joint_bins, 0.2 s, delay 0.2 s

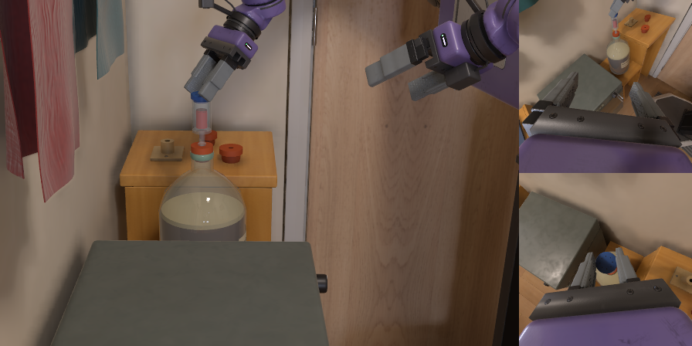R joints 144 -9 11 101 87 -8 90, 630 -84 220, 62 27 -74, 40 -92 0, 37. L joints 124 114 71 137 96 66 -70, 412 281 317, 55 -63 -55, -84 -42 -35, 94. Torso joints 771. Camera 860 1244 583, -23 -90 -36, -97 24 2

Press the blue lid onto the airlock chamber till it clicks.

124 123 125 125 122 124 139 0 128 127 127 127 128 127 128 255 128
